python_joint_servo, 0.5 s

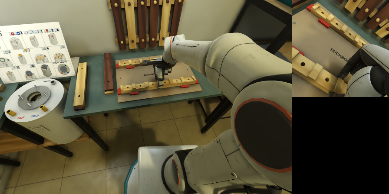R joints -5 -7 127 -8 39 -14, 512 63 43, -17 -3 -98, 98 13 -18, 19, tips 22 38 176, 22 93 178, 9 64 89, -14 61 79, -31 60 72. Torso joints 367. Camera 13 154 604, 58 -2 -81, -3 -100 0
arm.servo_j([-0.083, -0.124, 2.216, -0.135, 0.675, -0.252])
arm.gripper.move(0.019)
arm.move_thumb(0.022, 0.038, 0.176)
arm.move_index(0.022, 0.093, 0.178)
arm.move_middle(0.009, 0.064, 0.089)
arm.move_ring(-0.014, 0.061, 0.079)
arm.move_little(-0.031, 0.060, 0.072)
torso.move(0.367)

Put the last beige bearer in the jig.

arm.servo_j([-0.077, -0.231, 2.390, -0.012, 0.401, -0.234])
arm.gripper.move(0.003)
arm.move_thumb(0.025, 0.061, 0.169)
arm.move_index(0.024, 0.076, 0.173)
arm.move_little(-0.030, 0.060, 0.072)
